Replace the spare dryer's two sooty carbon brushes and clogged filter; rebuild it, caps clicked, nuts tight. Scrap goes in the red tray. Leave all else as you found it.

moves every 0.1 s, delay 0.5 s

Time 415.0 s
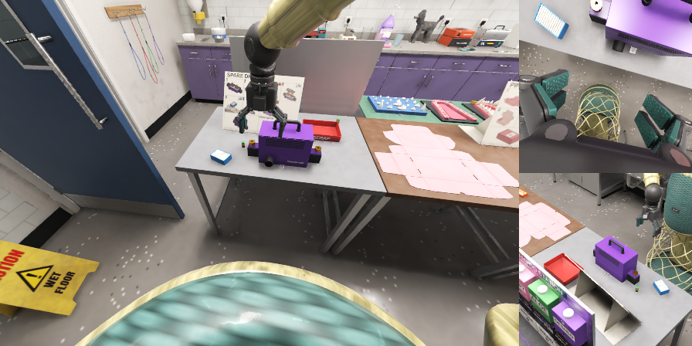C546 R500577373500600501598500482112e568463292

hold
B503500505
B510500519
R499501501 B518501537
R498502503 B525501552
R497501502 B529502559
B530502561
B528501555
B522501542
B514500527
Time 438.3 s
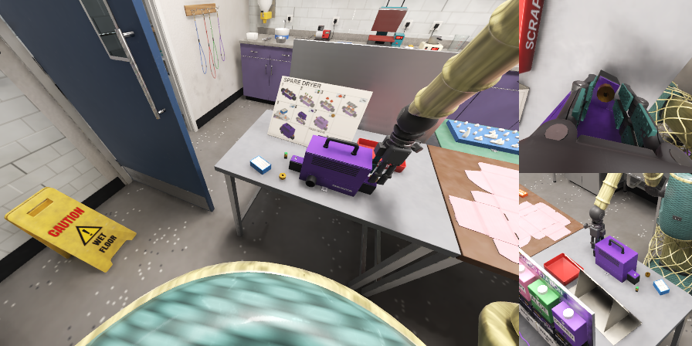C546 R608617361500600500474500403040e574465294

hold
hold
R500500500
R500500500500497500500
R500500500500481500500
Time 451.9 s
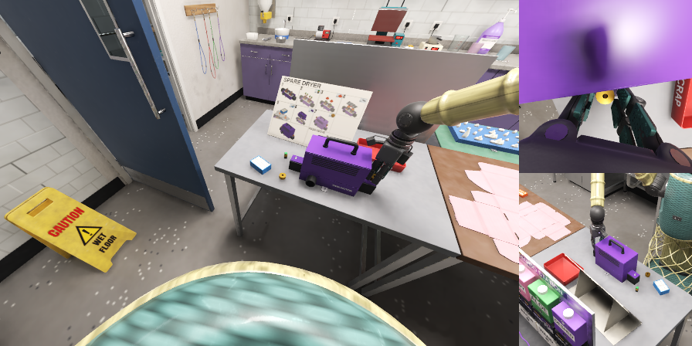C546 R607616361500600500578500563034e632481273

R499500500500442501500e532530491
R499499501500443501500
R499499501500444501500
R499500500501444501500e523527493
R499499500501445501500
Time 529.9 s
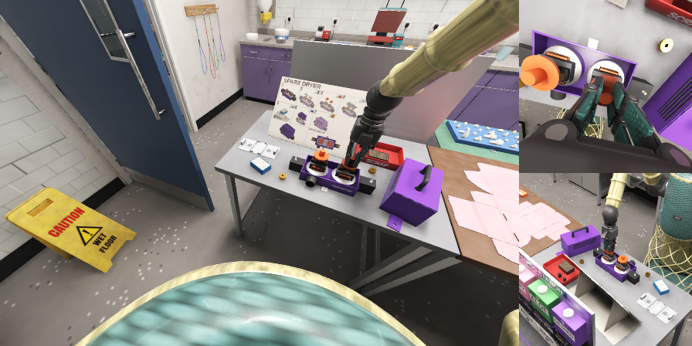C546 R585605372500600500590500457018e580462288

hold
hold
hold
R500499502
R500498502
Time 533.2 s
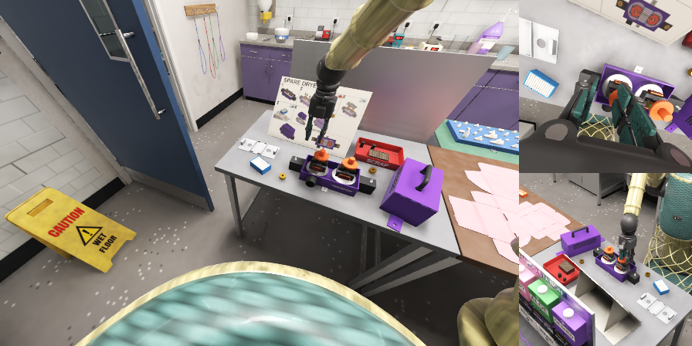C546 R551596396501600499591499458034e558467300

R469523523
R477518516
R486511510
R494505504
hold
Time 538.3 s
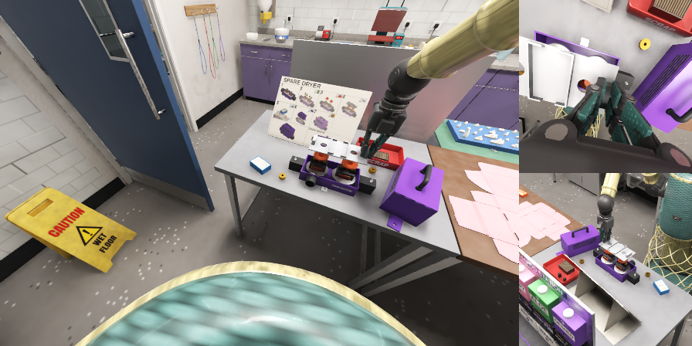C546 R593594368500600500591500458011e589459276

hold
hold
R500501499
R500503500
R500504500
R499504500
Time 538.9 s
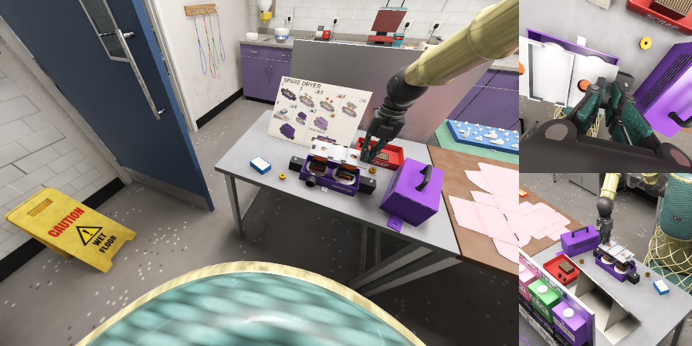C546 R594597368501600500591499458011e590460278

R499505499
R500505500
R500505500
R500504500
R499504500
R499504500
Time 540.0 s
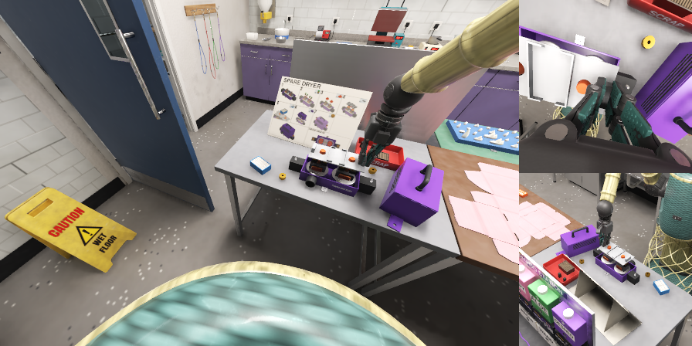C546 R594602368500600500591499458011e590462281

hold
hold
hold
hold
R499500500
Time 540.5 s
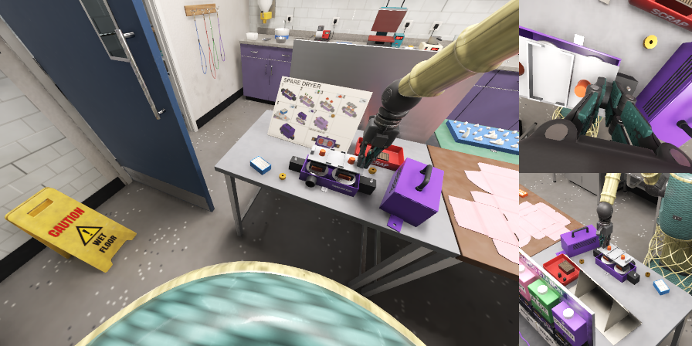C546 R594604368500600500591500458011e590462282

R499500500500500500512
hold
hold
hold
hold
R500492500
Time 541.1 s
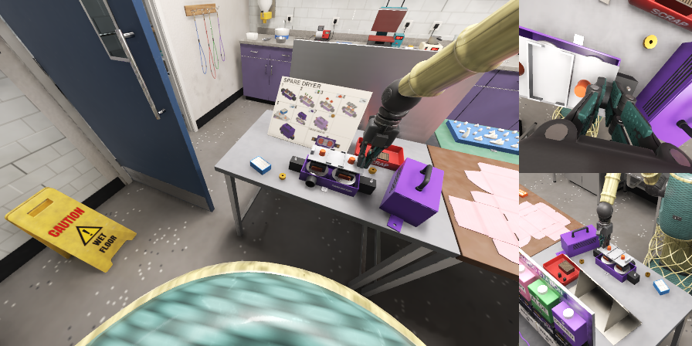C546 R594604368501600500591499458012e590462282

R500481500
R499480499
R499488499
hold
hold
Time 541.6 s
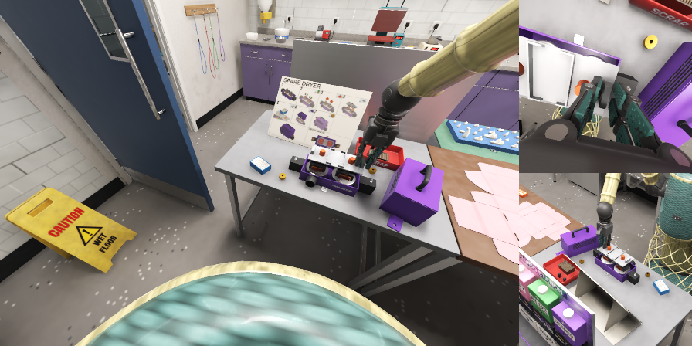C546 R594604368500600500591499458024e590462282

hold
hold
R489499503500501500540
R478499506500503500540
R465499509500504500540
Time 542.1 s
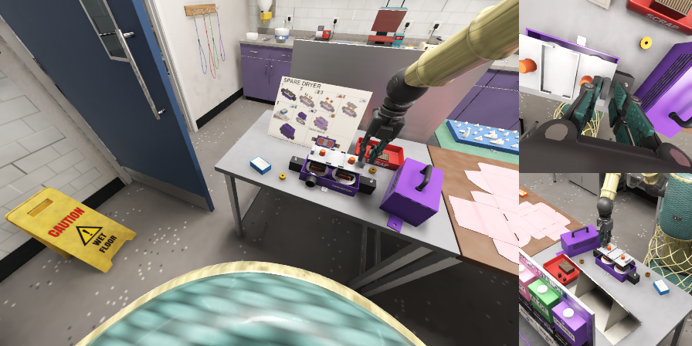C546 R594597368500600500591499458024e590460278

R456498511500505500540
R452498513500505500535
R450499513500505500500e468501513
R450500513500505500500e469502512
R450500514500506500500
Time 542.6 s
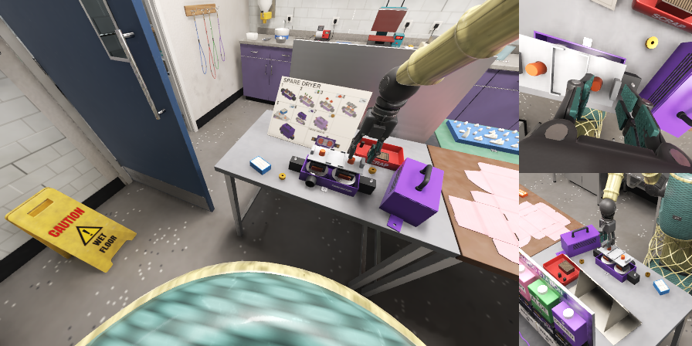C546 R587597370500600500590500456063e586460279

R449501514500506501500
R449502513501505501500
R450502513501505501500
R450503513500506500500
R450504514500506500500
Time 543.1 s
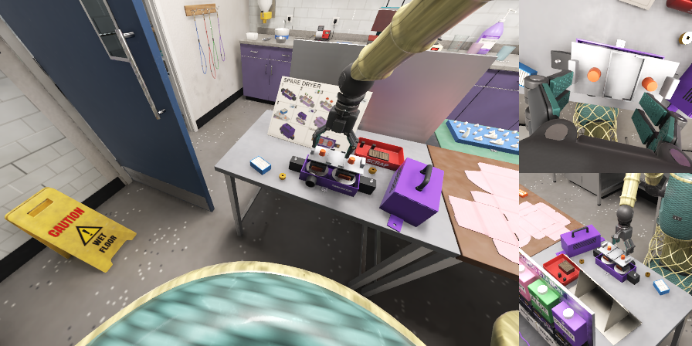C546 R561597377501600499585499447104e568460286

R450506514500505501500
R451507513501505501500e480511514
R452510513501505500500e489513517
R452514513501505500500e493516521
R455520512500505501500e495518524
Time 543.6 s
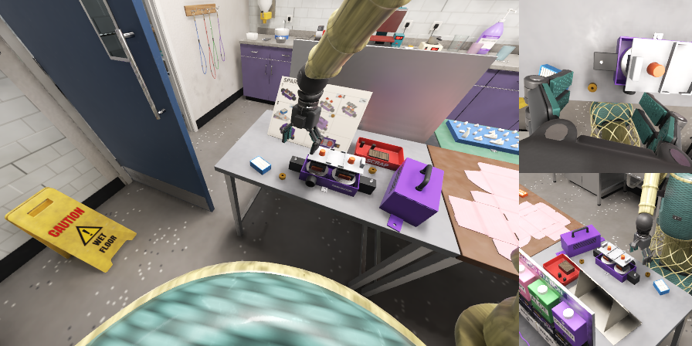C546 R534598384501600499579499438104e548462292

R466527509500505501500e497519525
R479533506501504501500e501520525
R491530503e508517521
R497521501e508511514
R501510499
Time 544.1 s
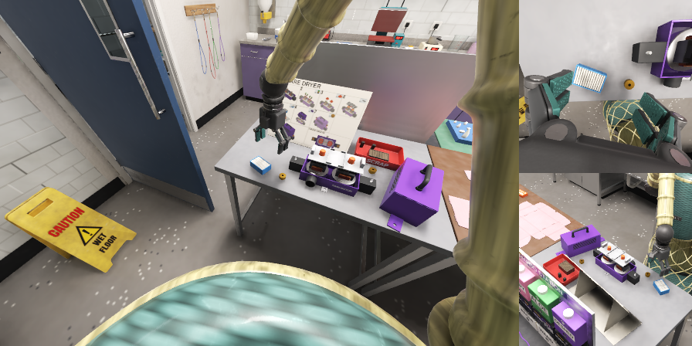C546 R507604391501600500572499431104e536469301

R500503499500500500500
hold
hold
hold
hold
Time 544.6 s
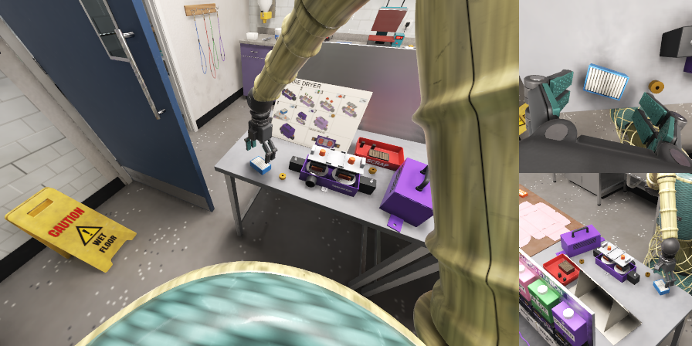C546 R499618393500600500569500427104e536479312

R501510501500501500500
R501521502
R501527502500501500500
R500525501
R500521500
R500515500
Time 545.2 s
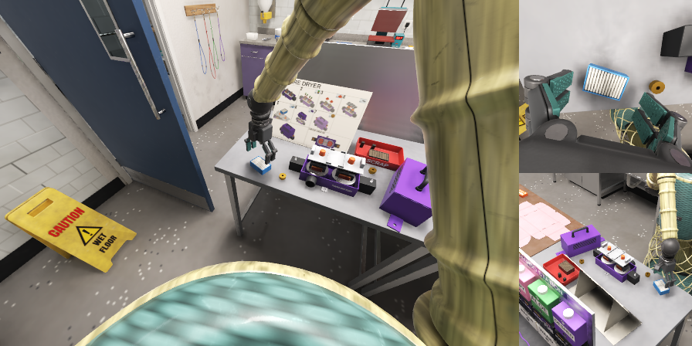C546 R499618393500600500569500427104e537479313

R500508500
hold
hold
hold
hold
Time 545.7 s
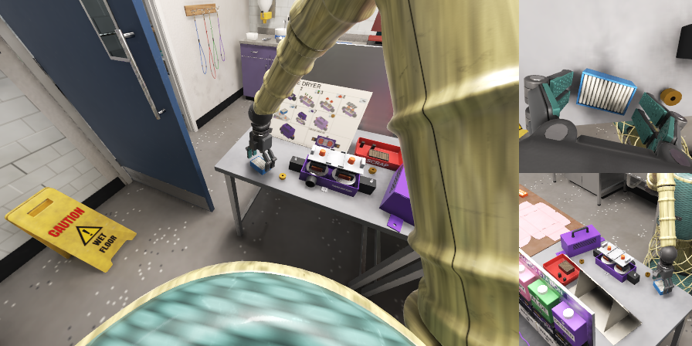C546 R499630394500600500568500426104e534485319

R500500500500500500474
hold
hold
hold
hold
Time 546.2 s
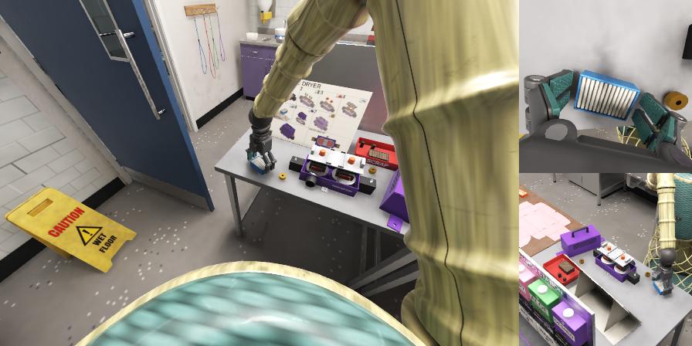C546 R499633394500600500568500426104e534487319

R500500500500500500493
R500493500
R500482500500500500504
R503468499500504500500e508483485
R509458497500510500500
R520454495500515500500
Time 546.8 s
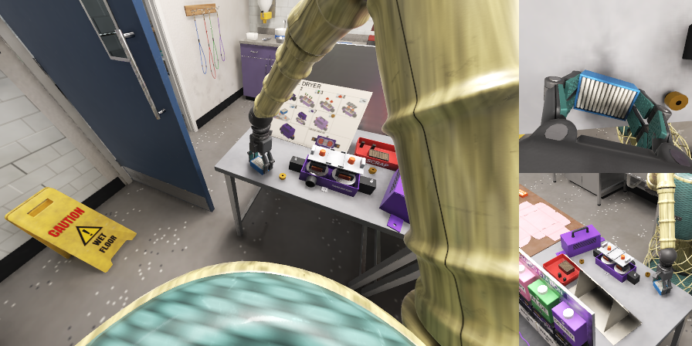C546 R499633394500600500568500426083e534487320

R532458492500518500500
R541464491499520500500
R545469490499521500500
R548473490499521499500e516481475
R549475489500521499500e515483477
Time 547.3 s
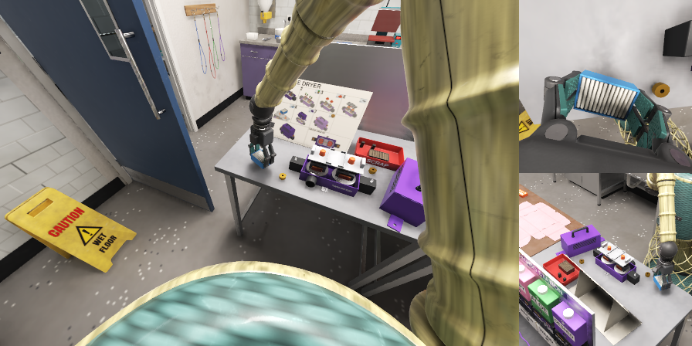C546 R501620393500600500562500422083e536480313

R550478489500521499500e514484478
R551481488499521500500e512486480
R552483489499520500500e511489482
R553486489500520499500e511491484
R554491488500521499500e511493487
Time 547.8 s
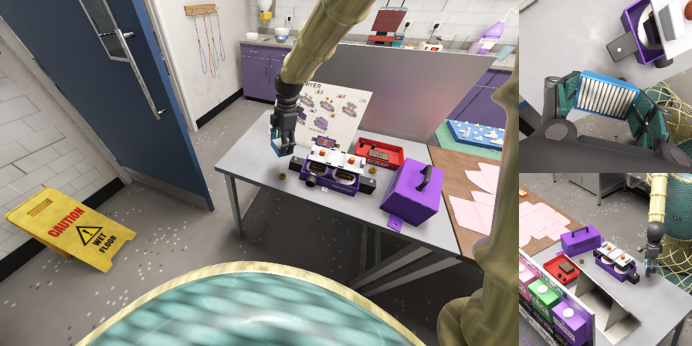C546 R523601389500600500530500405083e544467298

R554497487500521499500e510495492
R547507489499520499500e508500500
R536520493499518499500
R522526496500512499500
R509523498500505499500
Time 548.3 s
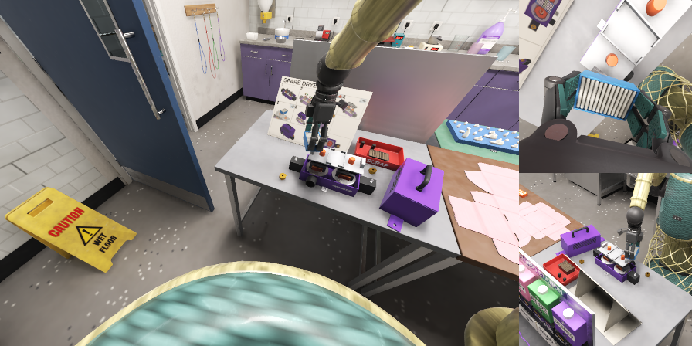C546 R551591383499600500491500400083e552460288

R501514499
R499506500
hold
hold
hold
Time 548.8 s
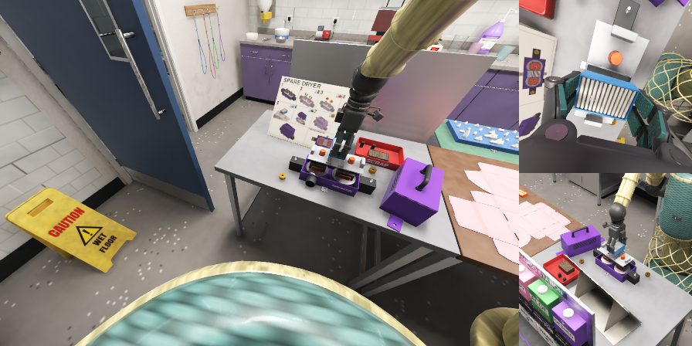C546 R573597377499600500459500409083e556460288

R498500500
hold
R499502499
R500504499
R500505500
R500505500
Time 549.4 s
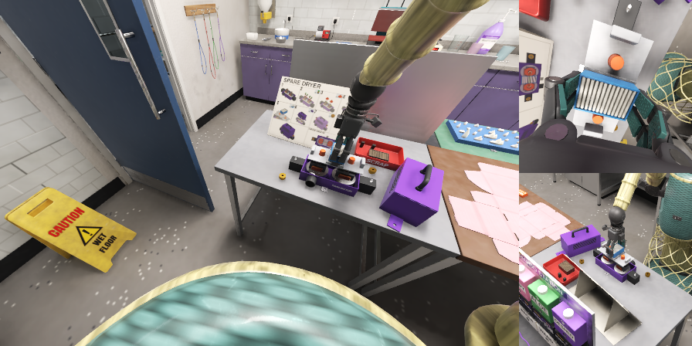C546 R574601378500600500458500409083e556462291

R499505500
R500506500
R500507500
R500500500
hold
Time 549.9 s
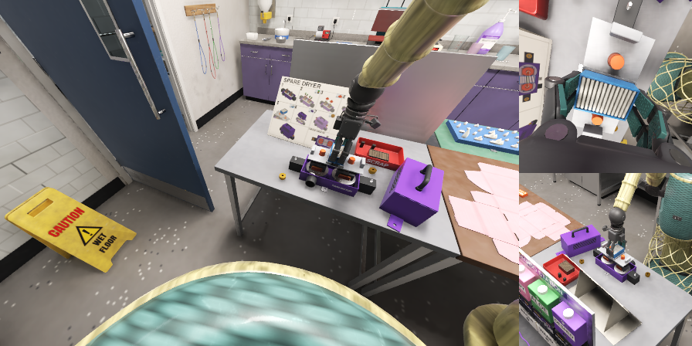C546 R573602377500600500458500409083e556462292

hold
R499499500
hold
hold
hold
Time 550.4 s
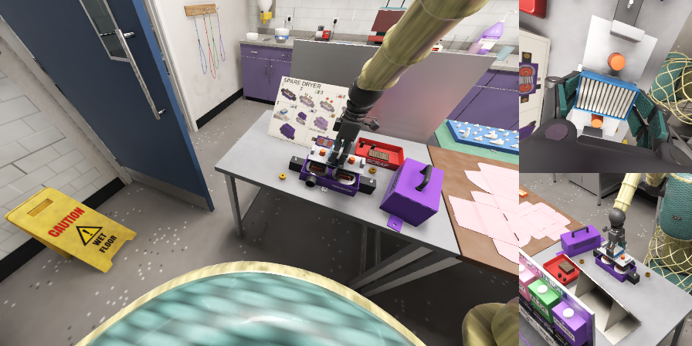C546 R573604377500600500458500409083e556462293

R500501500
R500504500
R500506500
R500508500
R500509500
R500511500
R500501500
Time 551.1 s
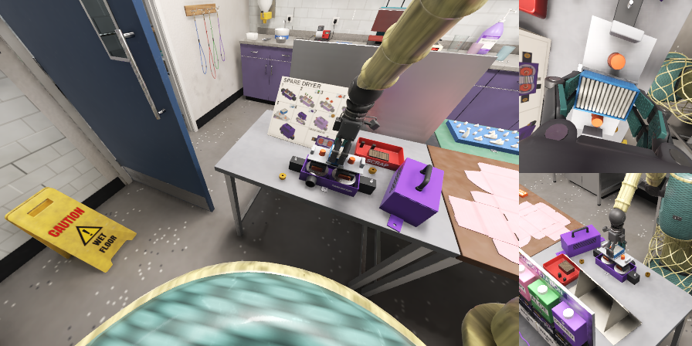C546 R573603378500600500458500409083e556462293

R500500500
hold
hold
hold
hold
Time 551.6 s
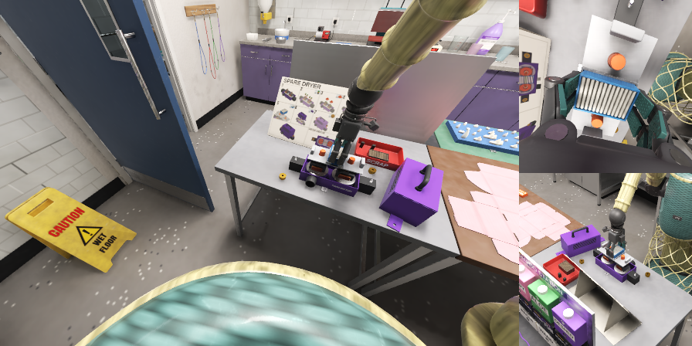C546 R573604378500600500458500409083e556463294

R500500500500500500511
hold
hold
hold
R500495500
R500483500
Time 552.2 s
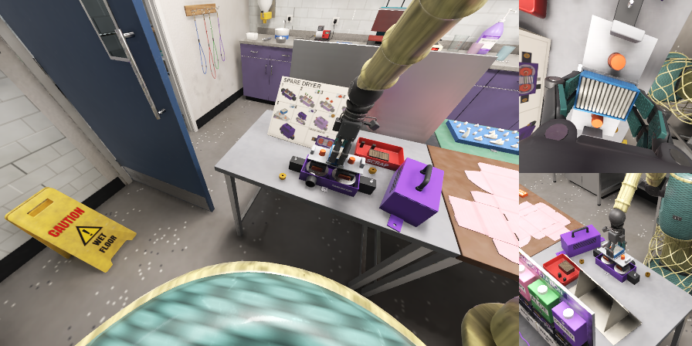C546 R573604378500600500458500409083e556463293

R507474497500495500500
R522471490500485500500
R537476485500477500500
R547485482500473500500e554492474
R550492480500472500500e559497475
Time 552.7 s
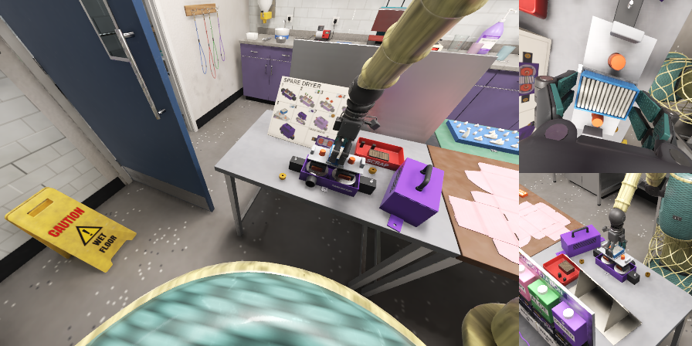C546 R573602377500600500458500409094e556462292

R552495479500472500500
R552496479500472500500
R551497480500472500500
R551499480500473500500e553509473
R552500480499473500500e553512472
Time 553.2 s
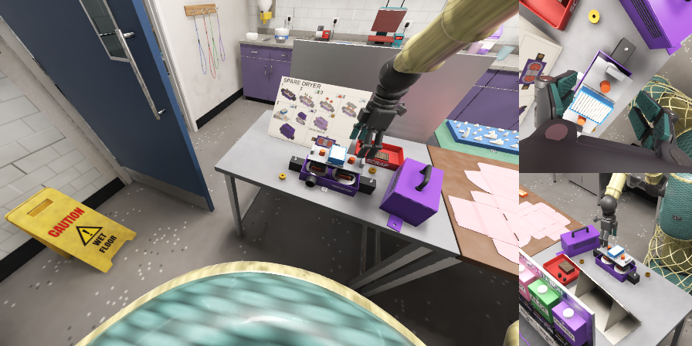C546 R590591371500600500493500400094e571457280

R551500480500473499500e550514471
R548500481500474499500e545516471
R541500484500478499500
R530500488500484499500
R518500493500490500500
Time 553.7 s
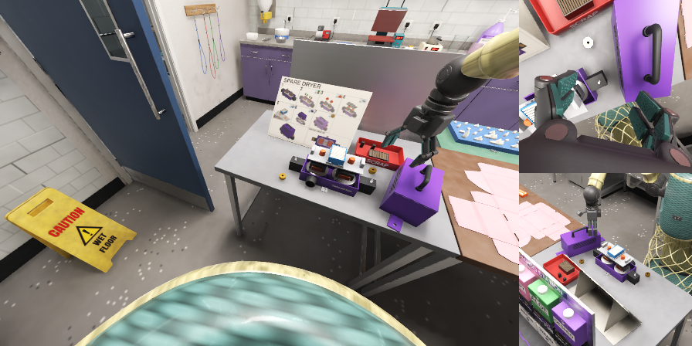C546 R618589360499600500543501410094e601459265

hold
R501499500499499499500
hold
hold
hold
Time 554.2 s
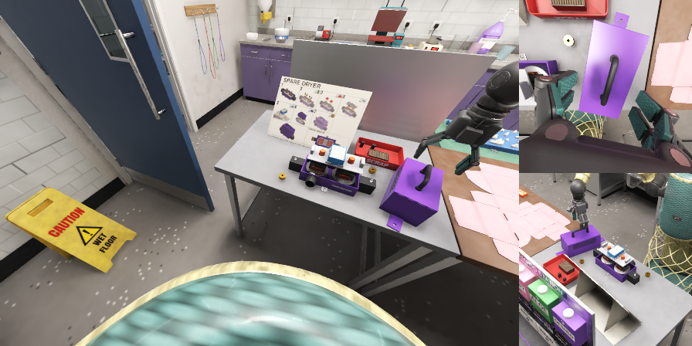C546 R640589351499600501575501434094e624467251

R500511500500500500460
R499522501500500500460
R499528501500500500460e508508512
R499527501501500500467
R499522500
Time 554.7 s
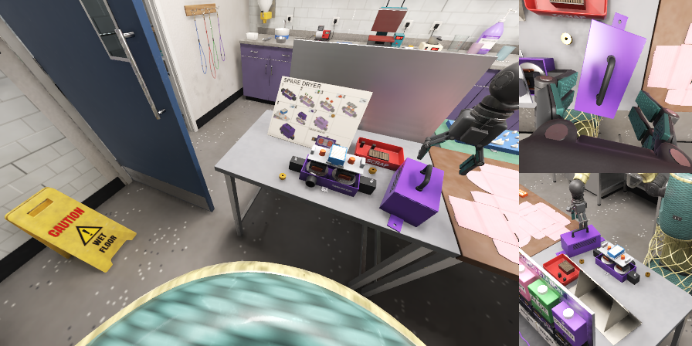C546 R641589351500600500577500436094e625468251

R499515500500500500500
R499507500
hold
hold
hold
